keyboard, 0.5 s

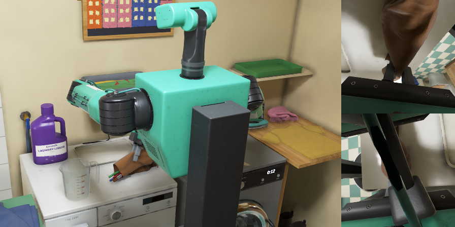R -26 908 1728, -36 86 -37, -52 14 84, 4. L -125 903 1659, -24 91 -35, 55 -17 -82, 15. Base. Camera 991, 2 38 93, 100 -5 0

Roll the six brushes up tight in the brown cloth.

R> a9 f5 w16 i5 e1 l3 L> a11 f15 w17 i5 e1 l3 x1
